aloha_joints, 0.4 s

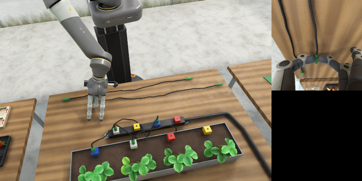R joints 51 58 38 119 101 -55 -99, 484 -220 852, 1 -32 -95, 99 -14 5, 6, tips 0 -16 157, 30 111 167, 0 13 160, -30 108 169. Torso joints 873. Base. Camera 1091 -137 1621, -61 15 -78, 30 95 -5
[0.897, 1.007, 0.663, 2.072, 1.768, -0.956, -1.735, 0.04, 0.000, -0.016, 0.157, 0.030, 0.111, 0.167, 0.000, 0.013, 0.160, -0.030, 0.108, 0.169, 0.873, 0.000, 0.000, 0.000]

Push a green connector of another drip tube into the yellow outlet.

[0.900, 0.969, 0.680, 2.084, 1.818, -0.961, -1.762, 0.00, 0.000, -0.008, 0.152, 0.030, 0.099, 0.175, 0.000, -0.002, 0.151, -0.030, 0.095, 0.176, 0.872, 0.000, 0.000, 0.000]
